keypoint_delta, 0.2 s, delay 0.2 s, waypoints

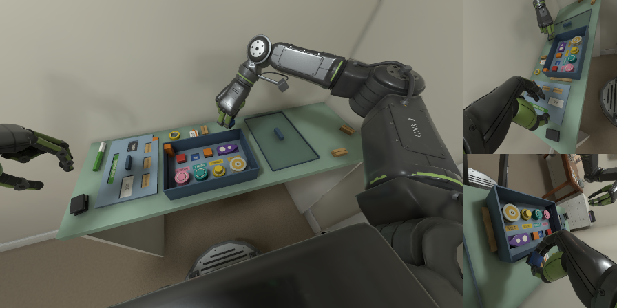R -8 358 433, -18 95 26, -61 10 -79, 25, tips 15 26 124, 24 66 126, 6 67 125, -10 41 57, -22 41 52. L -355 261 155, 0 100 -1, -48 -1 -88, 35, tips 15 -22 124, 24 -71 125, 6 -72 125, -10 -40 66, -22 -39 59. Base. Head -15 52. Camera 1265, 0 79 62, 100 0 0

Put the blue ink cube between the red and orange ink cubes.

R474500453468501478501498491t502517495i499491498m499492497r500502499l500500500 L500500499499500497503500505t500500500i500500500m500500500r500500500l500500499 B500501500
